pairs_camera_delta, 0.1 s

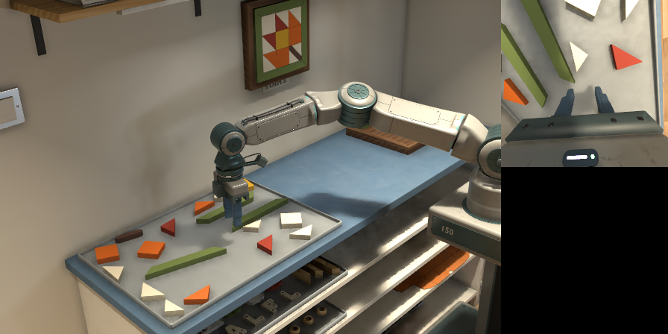R -46 131 1656, 4 89 45, 47 38 -80, 40. Base. Camera 918, -5 -90 -44

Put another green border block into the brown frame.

position x=+0 y=+0 z=+0 | base forward=+57 left=+0 turn_left=+0.1
